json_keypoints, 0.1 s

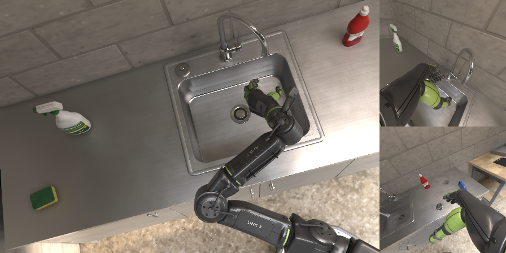R 447 -67 1299, -16 73 -66, 99 9 -13, 96, tips 15 -12 123, 21 106 124, 4 106 125, -13 107 122, -28 104 102. L 381 558 1232, 74 14 -66, 18 -98 0, 54, tips 15 -13 125, 21 -81 125, 4 -82 125, -12 -83 122, -28 -85 109. Camera -67 350 2363, 18 29 -94, 52 -84 -16
{"right": {"points": [465.3, -155.2, 1378.4, 389.3, -72.6, 1306.4, 503.8, -62.1, 1291.1], "thumb": [14.9, -12.0, 123.1], "index": [21.1, 105.6, 124.2], "middle": [3.9, 106.3, 125.3], "ring": [-12.6, 106.7, 121.6], "little": [-28.2, 104.3, 102.2]}, "left": {"points": [292.5, 542.0, 1310.7, 387.9, 522.0, 1231.6, 374.4, 594.7, 1231.5], "thumb": [15.1, -12.9, 124.6], "index": [21.0, -81.5, 125.4], "middle": [4.1, -82.2, 125.4], "ring": [-12.5, -83.3, 121.7], "little": [-27.7, -84.8, 109.1]}}

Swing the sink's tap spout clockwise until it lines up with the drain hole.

{"right": {"points": [465.4, -155.3, 1378.2, 389.4, -72.6, 1306.4, 503.9, -62.0, 1291.1]}, "left": {"points": [335.2, 567.2, 1289.5, 432.2, 550.4, 1211.1, 415.1, 624.3, 1210.7], "thumb": [15.2, -11.1, 124.5], "index": [21.0, -82.2, 125.4], "middle": [4.1, -81.7, 125.4], "ring": [-12.5, -83.1, 121.7], "little": [-27.8, -85.2, 109.0]}}
